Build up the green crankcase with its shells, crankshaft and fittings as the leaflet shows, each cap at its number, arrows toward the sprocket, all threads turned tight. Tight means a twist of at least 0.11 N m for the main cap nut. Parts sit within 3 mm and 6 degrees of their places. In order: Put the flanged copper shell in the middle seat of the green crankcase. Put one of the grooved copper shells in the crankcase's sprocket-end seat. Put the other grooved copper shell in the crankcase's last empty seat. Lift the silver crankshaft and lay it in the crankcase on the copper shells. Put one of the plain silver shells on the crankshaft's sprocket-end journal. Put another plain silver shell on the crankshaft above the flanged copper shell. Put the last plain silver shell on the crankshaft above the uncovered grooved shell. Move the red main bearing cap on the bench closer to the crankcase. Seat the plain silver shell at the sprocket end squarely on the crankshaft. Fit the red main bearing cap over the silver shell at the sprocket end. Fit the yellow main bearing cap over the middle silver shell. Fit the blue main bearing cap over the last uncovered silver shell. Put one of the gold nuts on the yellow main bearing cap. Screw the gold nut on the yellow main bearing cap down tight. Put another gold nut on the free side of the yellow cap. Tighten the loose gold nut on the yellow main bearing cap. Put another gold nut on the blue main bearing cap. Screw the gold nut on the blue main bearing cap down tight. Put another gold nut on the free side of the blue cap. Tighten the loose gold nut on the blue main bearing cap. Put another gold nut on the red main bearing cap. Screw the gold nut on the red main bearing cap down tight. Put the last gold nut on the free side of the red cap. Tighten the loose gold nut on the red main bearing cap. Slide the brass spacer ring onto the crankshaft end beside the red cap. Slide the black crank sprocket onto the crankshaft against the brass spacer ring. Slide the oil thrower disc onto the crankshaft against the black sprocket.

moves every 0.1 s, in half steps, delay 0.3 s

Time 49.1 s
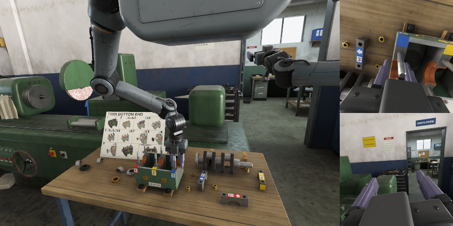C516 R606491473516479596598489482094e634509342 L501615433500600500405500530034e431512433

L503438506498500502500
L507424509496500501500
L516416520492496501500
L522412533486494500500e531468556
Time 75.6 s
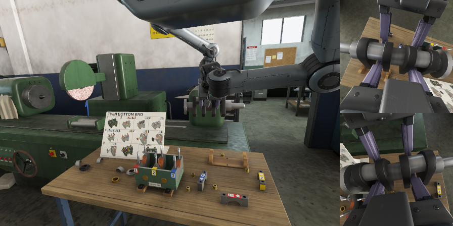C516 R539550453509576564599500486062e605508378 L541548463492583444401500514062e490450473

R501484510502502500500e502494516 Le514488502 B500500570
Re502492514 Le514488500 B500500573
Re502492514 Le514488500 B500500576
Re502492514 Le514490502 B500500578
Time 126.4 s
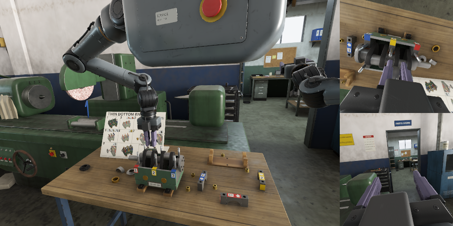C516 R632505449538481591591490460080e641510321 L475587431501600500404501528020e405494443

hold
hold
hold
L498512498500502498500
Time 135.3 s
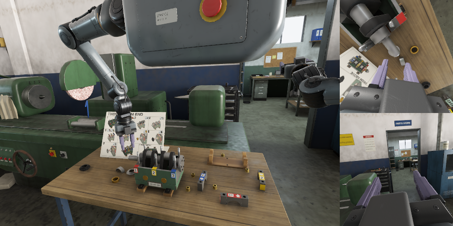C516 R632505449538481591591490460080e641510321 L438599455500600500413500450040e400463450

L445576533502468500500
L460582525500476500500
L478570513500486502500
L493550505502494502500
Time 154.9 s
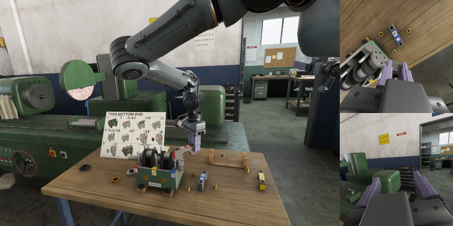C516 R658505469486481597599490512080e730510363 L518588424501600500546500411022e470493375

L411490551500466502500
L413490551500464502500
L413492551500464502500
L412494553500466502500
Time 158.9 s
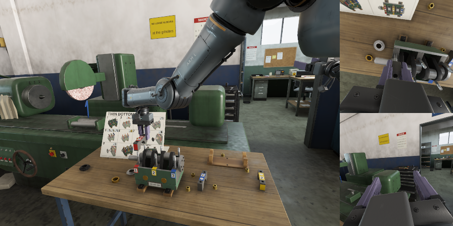C516 R658504469487481597599490512080e730510363 L462588458500600500596500471022e499520387

hold
L500496500498500502500
hold
hold
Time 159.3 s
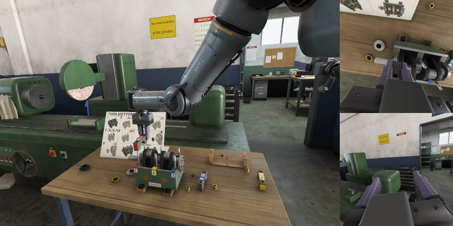C516 R658505469487481597599490512080e730510363 L462588458500600501596500471022e505525385

hold
L498500502500500500500
L496502503
L496506503500500500500
L498506502
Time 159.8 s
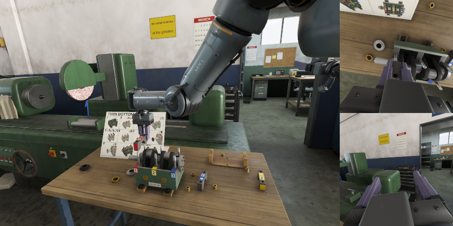C516 R658505469487481597599490512080e730510363 L462588458500600500596500471022e506525385

L500508500
L500508500
L500508500
L498506500
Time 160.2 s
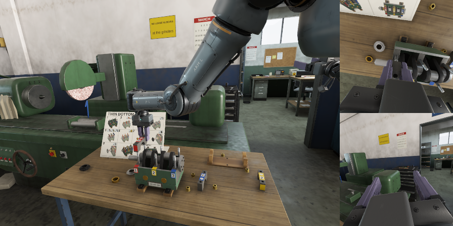C516 R658505469487481597599490512080e730510363 L461590458500600501596500471022e505525385

L498506500
L498506502
L500508500
L500508500
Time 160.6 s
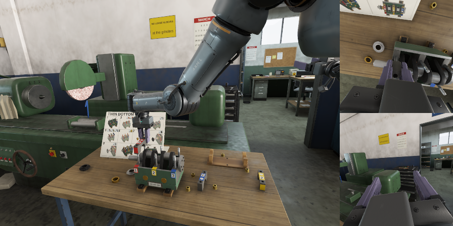C516 R658505469487481597599490512080e730510363 L462593458500600501596500471022e504524385

L500508500
L498506502
L498506500
L500508500
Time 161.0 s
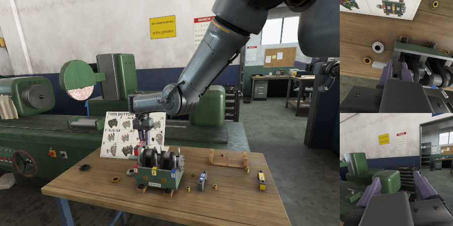C516 R658505469487481597599490512080e730510363 L462596458500600501596500471022e503524384

L500508500
L498506502
L498506500
L500506500
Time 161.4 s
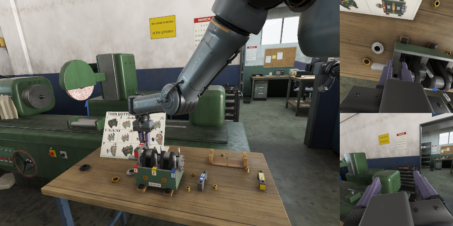C516 R658505469487481597599490512080e730510363 L462598458500600501596500471022e503524384

L500508500
L498508500
L498506500
L498506500
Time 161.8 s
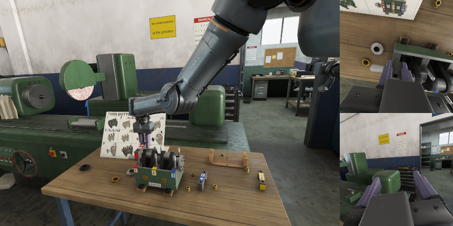C516 R658505469487481597599490512080e730510363 L462600458500600501596500471022e502523384

L500508502
L500508502
L500508500
L500496500
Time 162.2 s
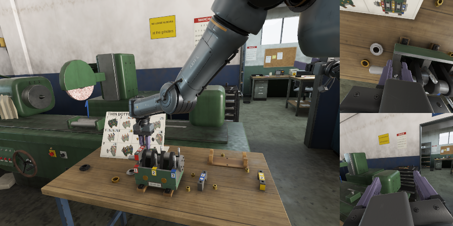C516 R658505469487481597599490512080e730510363 L462602458500600501596500471022e502523385

hold
L498494500
hold
hold
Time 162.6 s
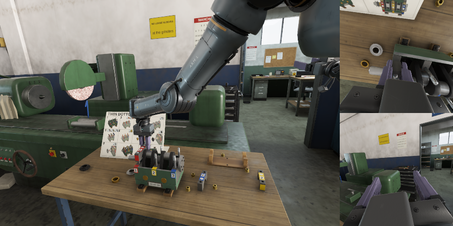C516 R658505469487481597599490512080e730510363 L462602459500600501596500471022e502523385

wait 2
L498502500
L498506500
L498506500
L498508500
L498514500
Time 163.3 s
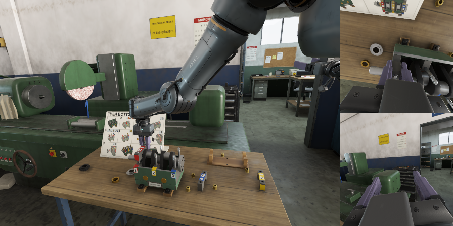C516 R658505469487481597599490512080e730510363 L462603459500600501596500471022e502523385

L498496500
hold
hold
hold
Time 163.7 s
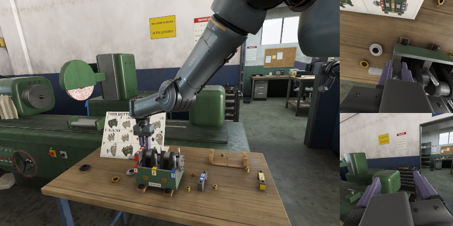C516 R658505469487481597599490512080e730510363 L462603459501600500596500471022e501522385

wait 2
L498500500
L498502500
L498506500
L498510500
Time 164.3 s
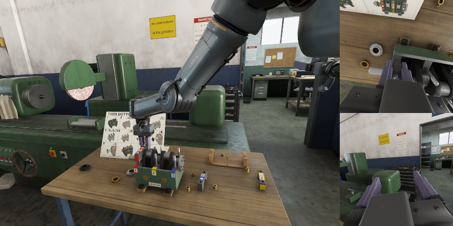C516 R658505469487481597599490512080e730510363 L462603459500600501596500471022e501522385

L498514498
L498496500
hold
hold
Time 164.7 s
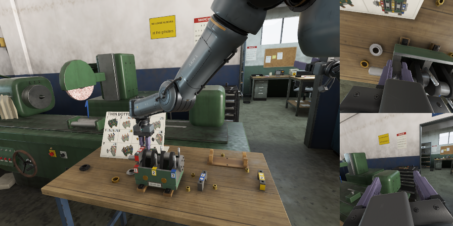C516 R658505469487481597599490512080e730510363 L462603459500600500596500471022e501522386

hold
hold
hold
L498498498
L500496498
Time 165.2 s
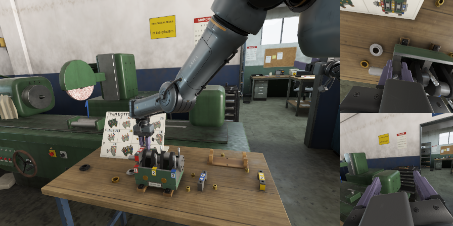C516 R658505469486481597599490512080e730510363 L462603459500600501596500471022e501522385

L501498496
L500504498
L498508498
L498510498
L500496498
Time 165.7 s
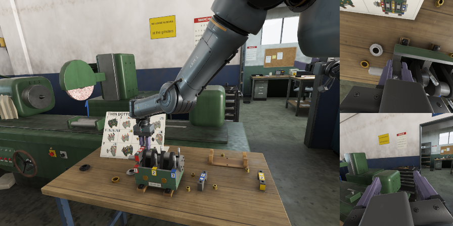C516 R658504469487481597599490512080e730510363 L462603459500600502596500471022e502523384

hold
hold
hold
hold
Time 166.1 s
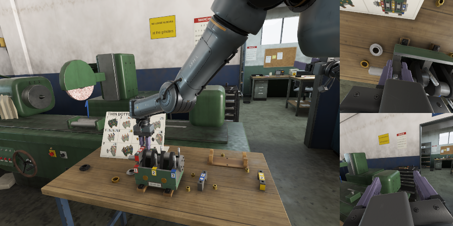C516 R658505469487481597599490512080e730510363 L462603459500600501596500471022e502523385

hold
L498500498
L498502498
L499504496
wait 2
L499506496
hold
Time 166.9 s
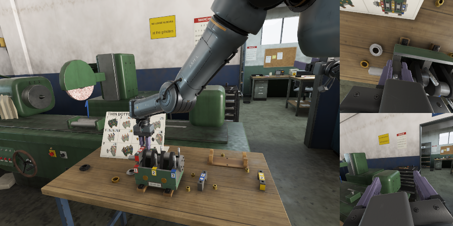C516 R658504469487481597599490512080e730510363 L462603459500600501596500471022e502523385

hold
L499504496
hold
hold
hold
L499506496
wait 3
L499502496
L499500496
L499498494
L499498492
L499500494
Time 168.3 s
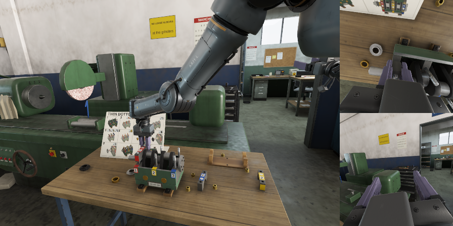C516 R658505469487481597599490512080e730510363 L462603459500600501596500471022e501523385

L497500496
L498500498
L500502500
L502502498
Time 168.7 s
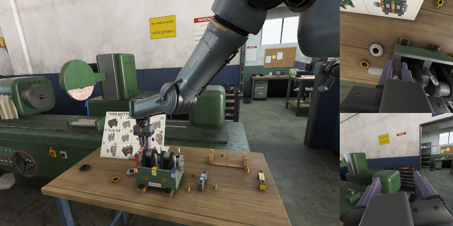C516 R658504469487481597599490512080e730510363 L462603459500600502596500471022e502523384

L503502494
L501502492
L499502492
L497502494
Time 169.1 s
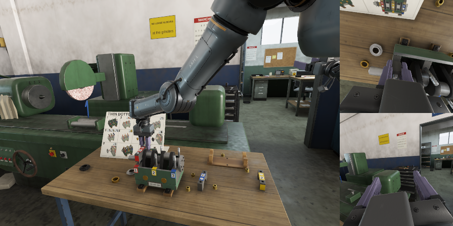C516 R658505469486481597599490512080e730510363 L462603459500600501596500471022e502523385

L497502496
L498502498
L500504500
L502504498
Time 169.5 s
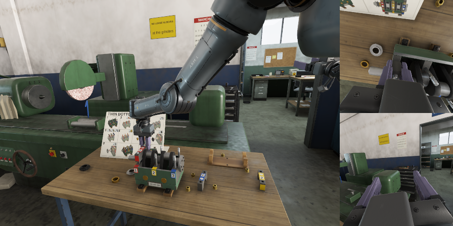C516 R658504470487481597599490512080e730510363 L462603459500600502596500471022e502523384

L503504494
L501504492
L499504492
L497504494
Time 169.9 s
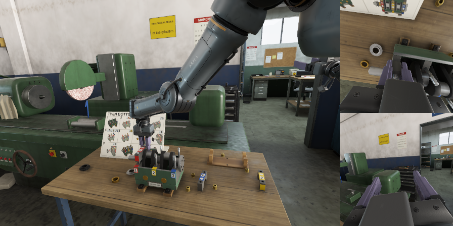C516 R658505469486481597599490512080e730510363 L462603459500600501596500471022e502523385

L497504496
L498506498
L502506500
L502506498
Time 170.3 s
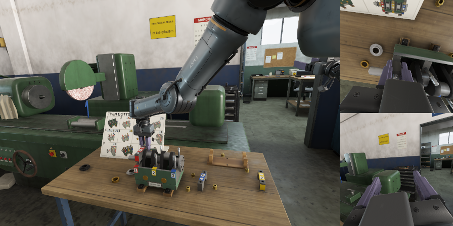C516 R658504470487481597599490512080e730510363 L462603459500600501596500471022e502523385

L503506494
L501506492
L499506492
L499506494
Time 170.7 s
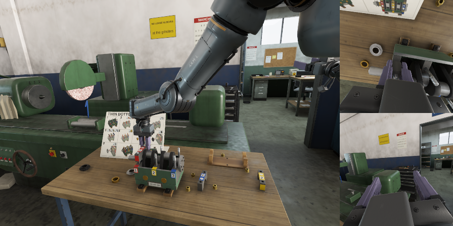C516 R658505469486481597599490512080e730510363 L462603459500600501596500471022e502523385

L501508496
hold
hold
hold
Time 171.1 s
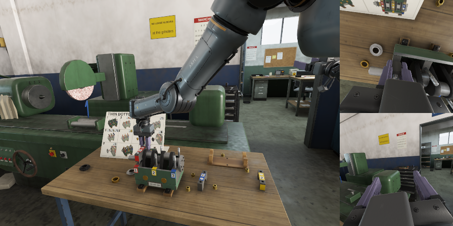C516 R658504469487481597599490512080e730510363 L462603459500600501596500471022e502523385

hold
L501498496
L501490494
L501482496
L498478498
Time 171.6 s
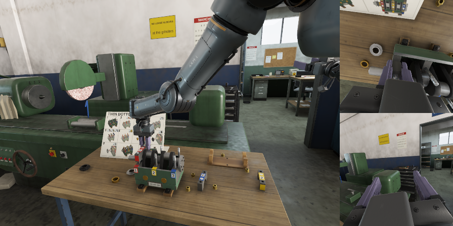C516 R658505469487481597599490512080e730510363 L462603459500600501596500471022e501523385

L498476498
L498476498
L498478498
L498478498
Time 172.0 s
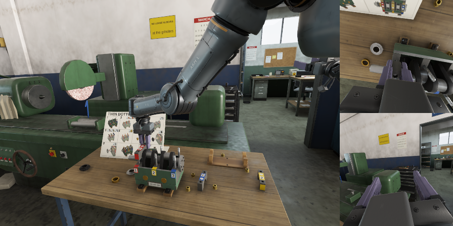C516 R658504469486481597599490512080e730510363 L462600458500600501596500471022e502524384

L498478498
L500478500
L500476500
L500474500
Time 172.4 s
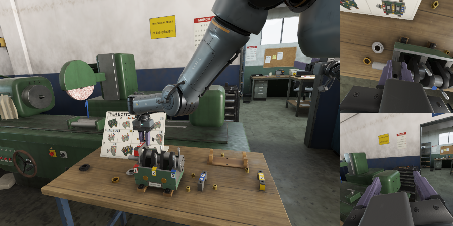C516 R658504469487481597599490512080e730510363 L462596458500600502596500471022e503524384

L500472500
L500472500
hold
L498494502
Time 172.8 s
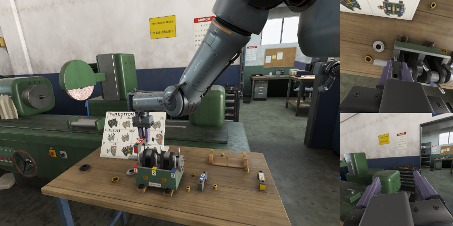C516 R658505469486481597599490512080e730510363 L462591458500600501596500471022e505525384

L498496500
hold
hold
Le510506497
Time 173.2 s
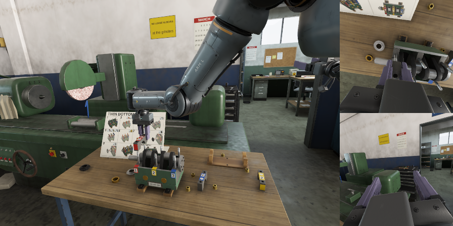C516 R658505469487481597599490512080e730510363 L462588458500600501596500471022e506525385

Le519512494
Le521514495
Le519514494
hold
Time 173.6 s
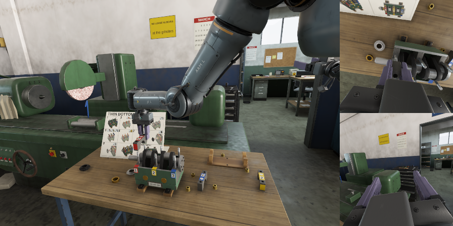C516 R658505469487481597599490512080e730510363 L462588458500600501596500471022e507526385

Le515508496
hold
Le514506498
L502484498
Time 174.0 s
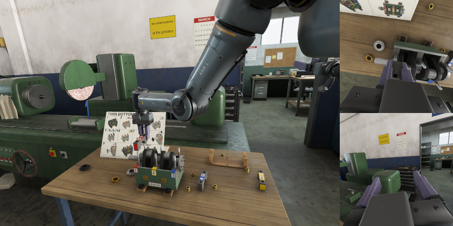C516 R658505469487481597599490512080e730510363 L462588458500600501596500471022e510528384

L511470493
L529468480
L555476465
L575490453
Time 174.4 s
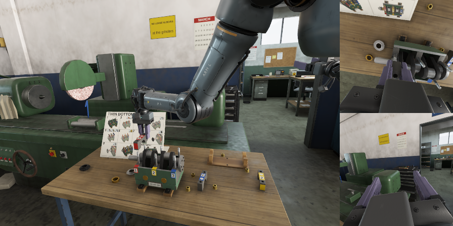C516 R658505469487481597599490512080e730510363 L463585457500600501596500471022e515530383

L581500448
L582508446
L582512446
L584516446
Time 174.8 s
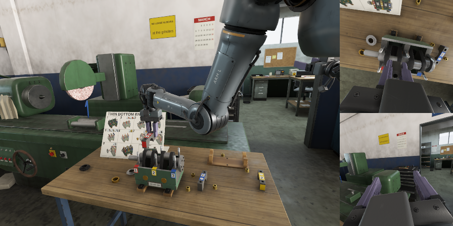C516 R658505469487481597599490512080e730510363 L475582449500600501596501471022e523536375

L584518446
L581520448
L581522448
L581524448
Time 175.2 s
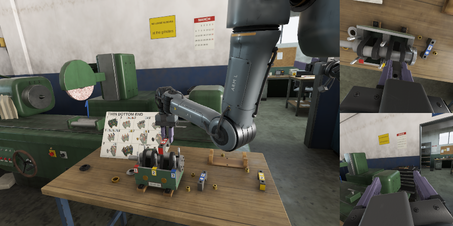C516 R658505469486481597599490512080e730510363 L496586436500600501596500471022e539543356

L579528448500502498500
L577532450
L577538450
L573544451
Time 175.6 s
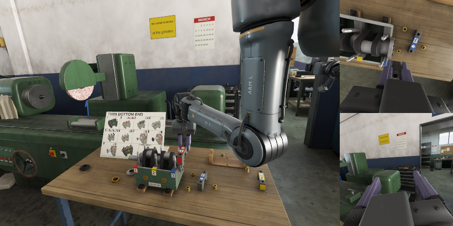C516 R658505469486481597599490512080e730510363 L512591425500600502596500471022e546544343

L568552454
L562562460
L553570465
L540580471
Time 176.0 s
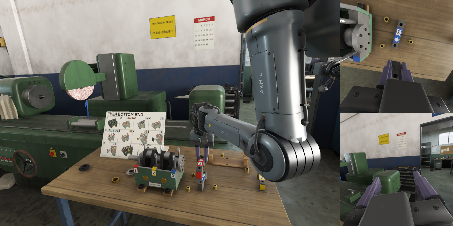C516 R658505469486481597599490512080e730510363 L531602413501600502596500471022e548541323

L529584480
L515568490
L504546497e482504512
L498524500
